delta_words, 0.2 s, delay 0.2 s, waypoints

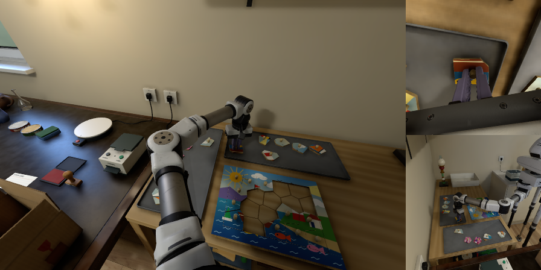R 159 530 575, 0 100 0, -99 0 -14, 11. Base. Camera 560, 0 62 78, 100 0 0

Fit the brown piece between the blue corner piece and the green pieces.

R right 3 up 44 near 30 ccw 14 close 11 B499500500
